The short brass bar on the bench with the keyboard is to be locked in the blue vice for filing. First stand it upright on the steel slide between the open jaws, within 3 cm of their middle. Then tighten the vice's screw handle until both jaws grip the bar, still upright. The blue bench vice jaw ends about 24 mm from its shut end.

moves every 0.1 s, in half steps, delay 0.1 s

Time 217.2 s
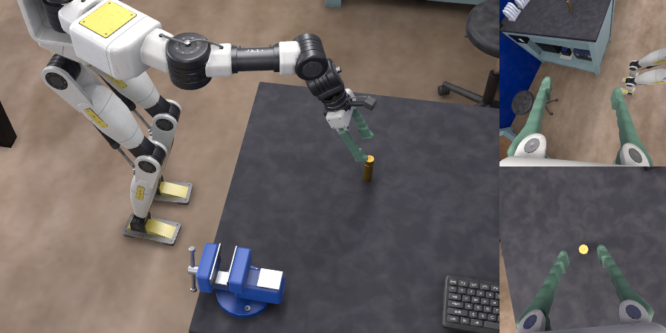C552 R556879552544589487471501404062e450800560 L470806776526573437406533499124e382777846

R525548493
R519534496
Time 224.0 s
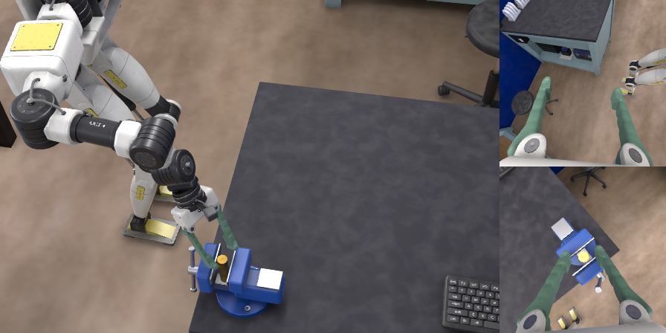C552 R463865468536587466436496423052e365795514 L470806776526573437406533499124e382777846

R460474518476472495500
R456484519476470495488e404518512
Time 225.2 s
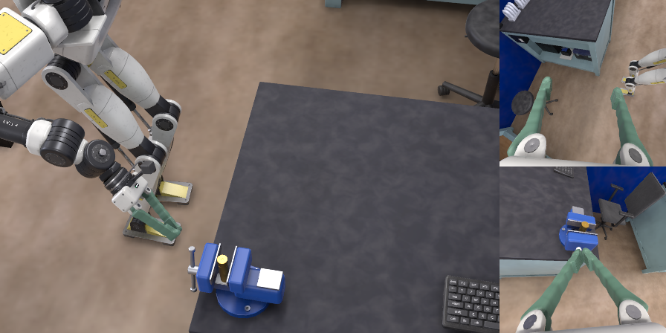C552 R437865481569561461492453412000e311808533 L470806776526573437406533499124e382778846

R489546513477470493500 Le498498498
R499550510476470495500
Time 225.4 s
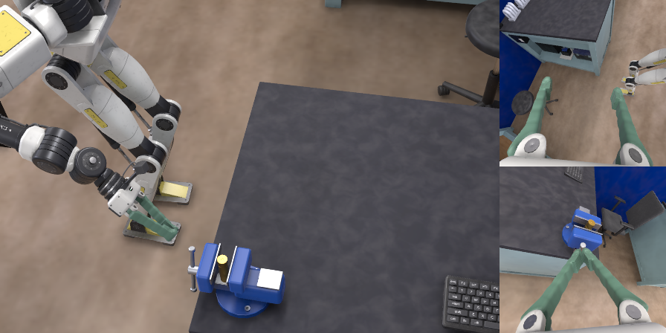C552 R435871483576555465502444417000e307811536 L470806776526573437406533499124e382778846

R509546507475470493500e497520506 Le498494500
R511554507476470495500e506524501
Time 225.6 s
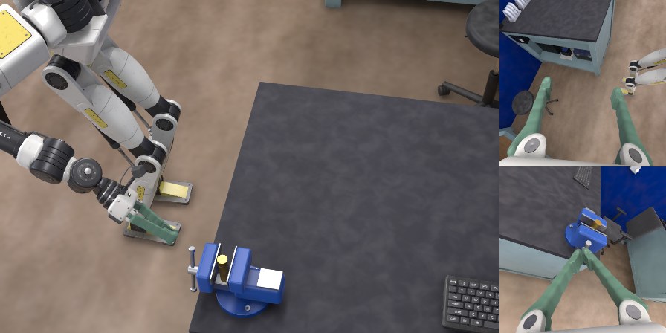C552 R436875484579552468509438422000e307813537 L470806776526573437406533499124e381777846

R513548505476470495500e515514492
R513548505476468495500e529492477
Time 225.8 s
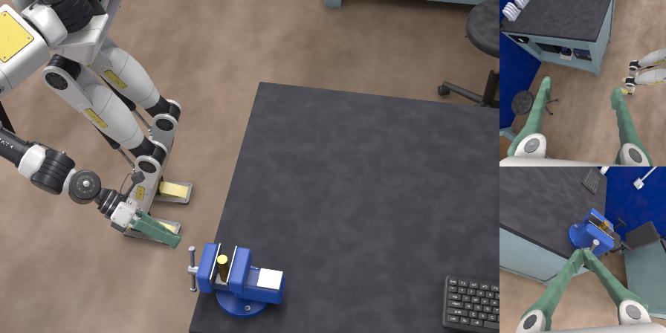C552 R438880484583548472516432429000e308815536 L470806776526573437406533499124e382778846

R513550505476470495500e540478466
R513550505478474496500e546482465
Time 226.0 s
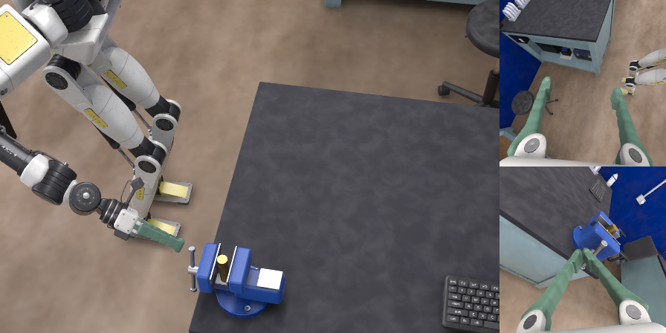C552 R439885485587544478522425437000e312812533 L470806776526573437406533499124e381777846

R510538505486484499500e537488474
R506518501e520492486
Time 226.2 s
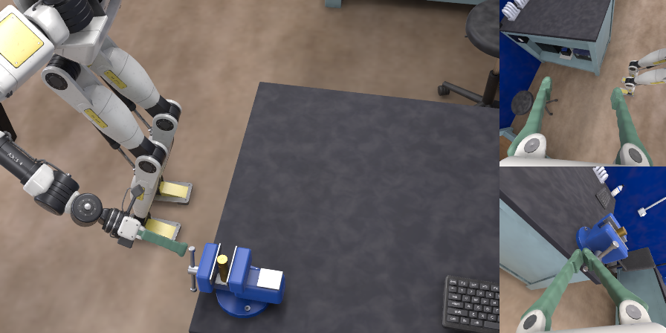C552 R440890485589542482526421444000e317811530 L470806776526573437406533499124e381778846

Re511496493
hold
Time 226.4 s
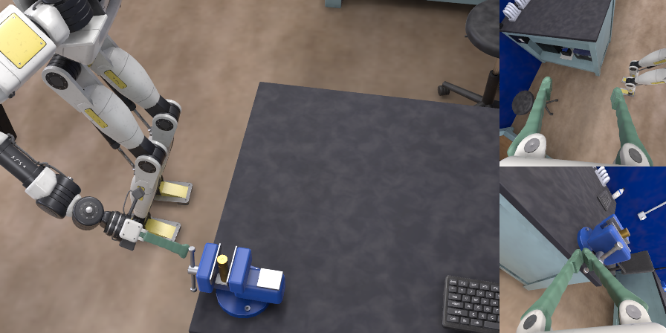C552 R440891485589542482526421444000e318811529 L470806776526573437406533499124e382777846

hold
hold
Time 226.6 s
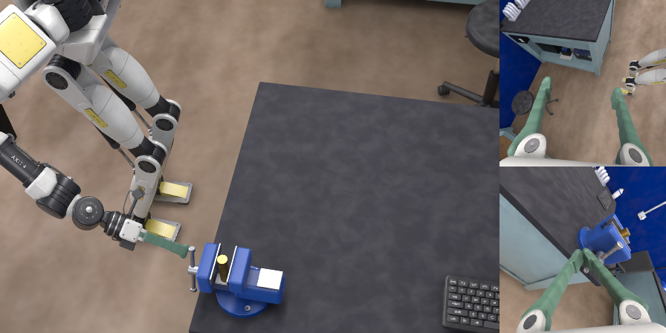C552 R440891485589542482526421444000e318811529 L470806776526573437406533499124e381777846

hold
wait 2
R500502500
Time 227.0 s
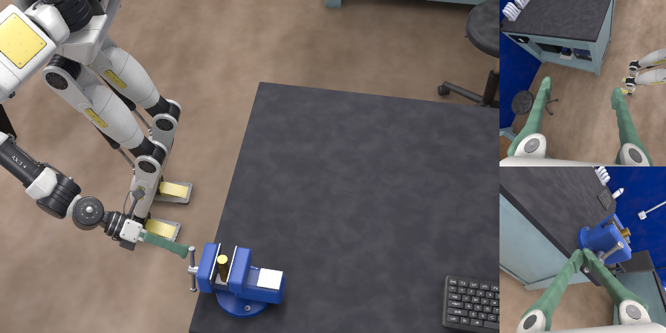C552 R440891485589542482526421444000e318811529 L470806776526573437406533499124e381777846

hold
hold
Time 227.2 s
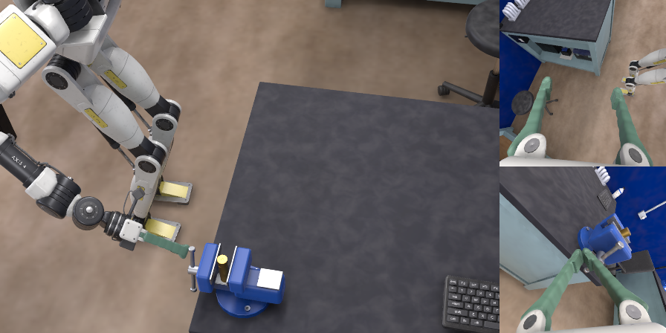C552 R440891485589543482526421444000e318811529 L470806776526573437406533499124e381777846

hold
R521498496e526494485
R541496492e549484471
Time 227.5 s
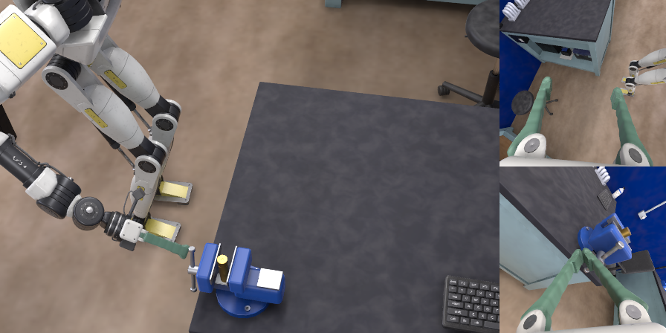C552 R443891485589542482526421444000e320810528 L470806776526573437406533499124e381777846

R549494491e554480470
R539488490500500500500e541476476
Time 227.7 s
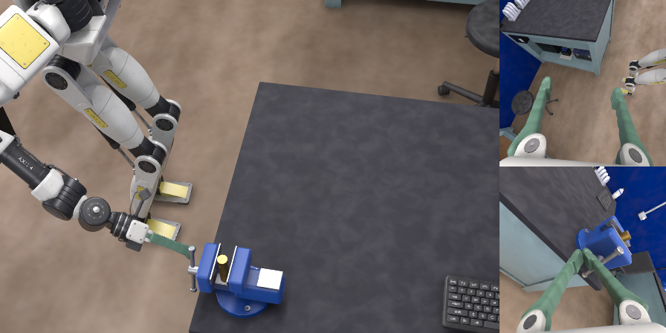C552 R447890484589542482526421444000e325808524 L470806776526573437406533499124e381777846

R521476488e522478486
R504464484e504478496
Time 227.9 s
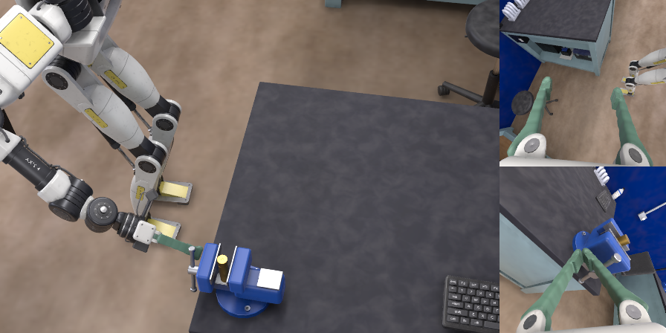C552 R450888482589543482526422444000e328805523 L471806776526573437406533499124e382778846

R494456463e498472500 Le500500500
R488456440e506468497
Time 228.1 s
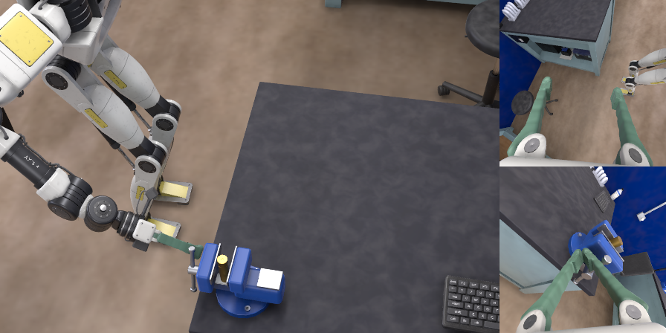C552 R449884480589543482526422444000e328802523 L470806776526573437406533499124e381777846

R488478424e525476489
R489504418e546488481
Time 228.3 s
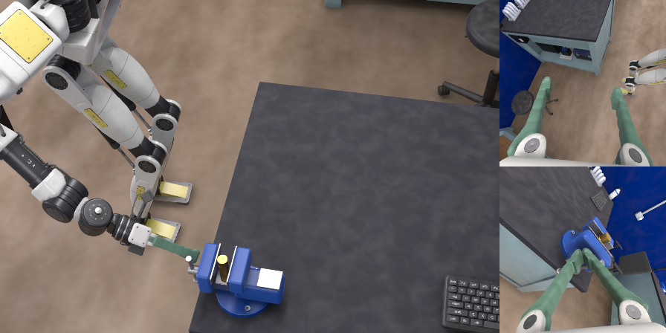C552 R448880472589543482526422444000e330800521 L470806776526573437406533499124e381778846

R486538424e567502475
R486562440e585514473
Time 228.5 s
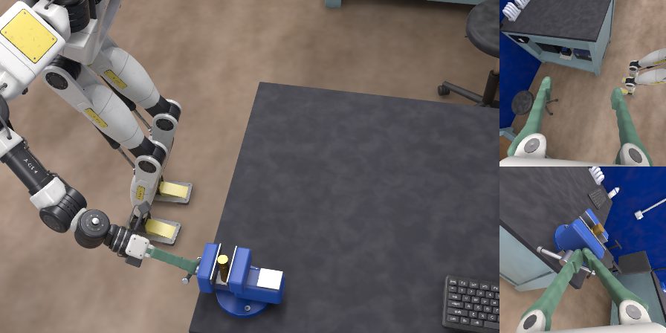C552 R447883465589542483526422444000e337800519 L470806777526573437406533499124e382778846

R491582473
R499586506
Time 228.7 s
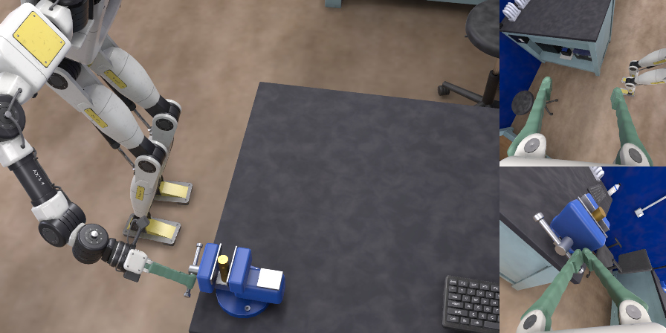C552 R446891461589542483526422444000e347802516 L470806776526573437406533499124e382778846

R508572539
R513556564
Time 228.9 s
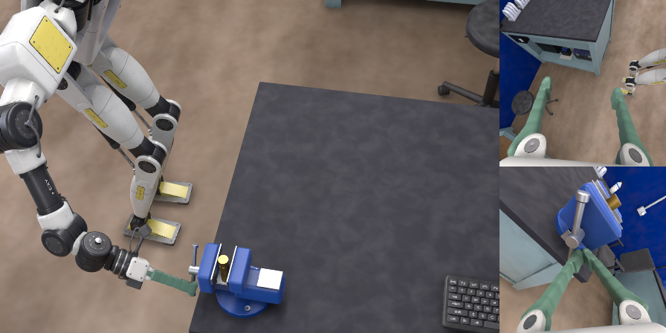C552 R447899464589542482526421444000e353805515 L470806776526573437406533499124e382778846

R516526578
R517494582
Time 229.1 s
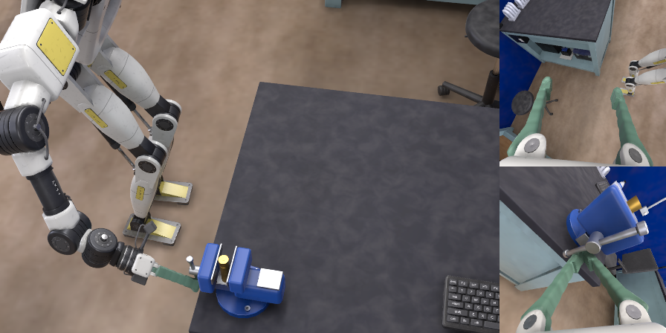C552 R448902471589542481526421444000e353805515 L470806776526573437406533499124e382778846

R516458574e449464507 Le498500500
R516432558e443456510
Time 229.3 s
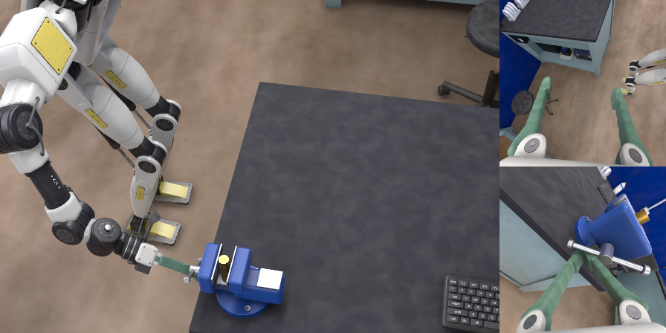C552 R449900478589542481525422443000e348803516 L470806776526573437406533499124e381778846

R513410532
R508402497
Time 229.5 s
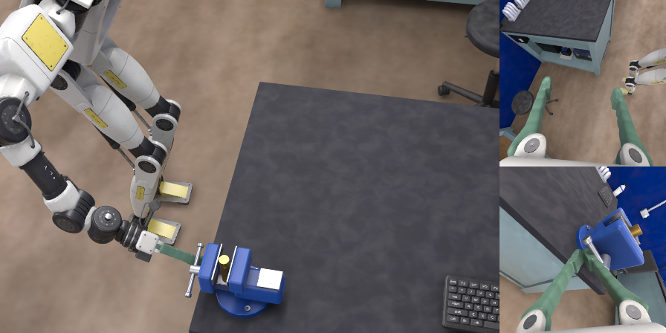C552 R450889482588543481526422444000e342797517 L470806776526573437406533499124e381777846

R498426460
R493446433
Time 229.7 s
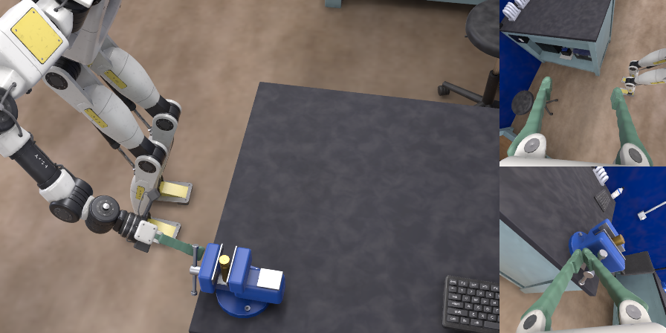C552 R450882477589543482526422444000e337794519 L470806777526573437406533499124e381777846

R488482420
R485512418
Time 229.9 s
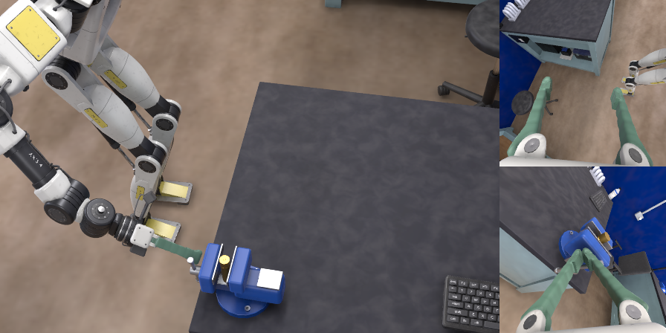C552 R450881471589542482526422444000e338794519 L470806776526573437406533499124e381777846

R484544428
R486568446
